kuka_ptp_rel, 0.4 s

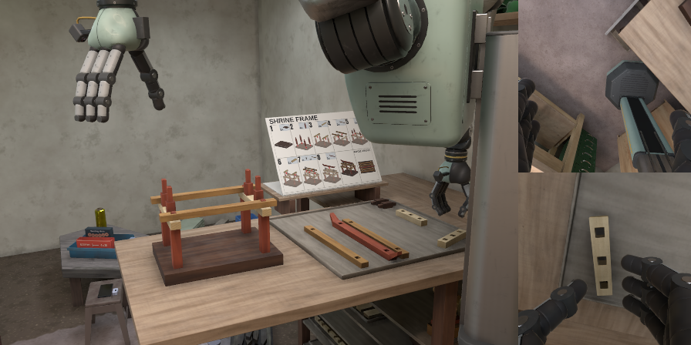R joints 33 116 -118 123 -8 -10 99, 31 -533 103, -1 1 -100, 94 -34 -1, 34, tips 0 -26 145, 23 25 147, 0 25 147, -23 25 147. L joints -15 138 28 121 -67 41 -121, 432 313 485, 0 0 -100, 0 -100 0, 126, tips 0 76 145, 23 -74 147, 0 -74 147, -23 -74 147. Torso joints 927. Base. Camera -118 880 559, 47 -85 -24, -88 -48 -3

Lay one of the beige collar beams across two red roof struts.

R: PTP_REL {A1 0.87, A2 -6.28, A3 -4.12, A4 -3.76, A5 4.24, A6 -2.28, A7 0.91}
R: GRIP(33.8)
L: PTP_REL {A1 -0.56, A2 0.39, A3 0.14, A4 -0.49, A5 0.21, A6 0.06, A7 -0.01}
SET_base({forward -0.4, left 0.1, turn_left 0.01})
